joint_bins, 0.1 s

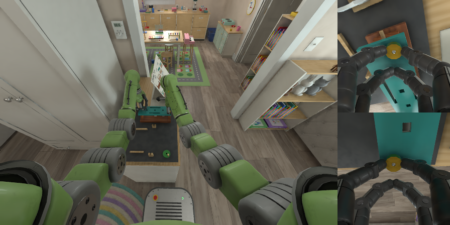R joints -21 50 0 60 119 144 144, 634 -14 120, 0 -7 -100, 100 -1 0, 17, tips 18 -16 146, 18 17 146, -18 3 146, -18 -7 146. L joints 2 44 13 51 59 -141 -147, 665 198 121, -3 -7 -100, 94 -35 0, 17, tips 18 16 146, 18 -17 146, -18 -4 146, -18 6 146. Torso joints 731. Base. Camera 124 -8 752, 62 2 -79, 2 -100 -1

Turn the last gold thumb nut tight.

127 129 127 127 125 131 147 5 128 128 128 128 128 128 128 128 128 128 128 128 128 128 127 130 128 127 109 6 128 128 128 128 128 128 128 128 128 128 128 128 128 128 128 128
